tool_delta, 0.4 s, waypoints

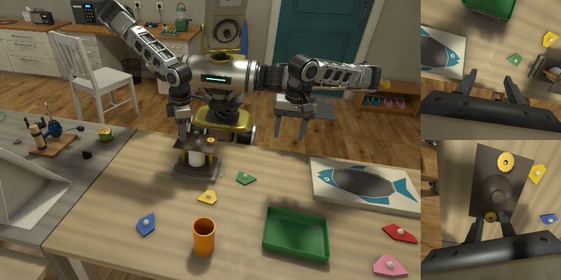R -89 508 746, 0 100 0, 23 0 -97, 34. L 244 455 671, 0 100 0, -98 0 21, 60. Base. Camera 659, 1 58 81, 100 -1 0

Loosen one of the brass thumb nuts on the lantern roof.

R500500500500501462466 L500500500 B500500500
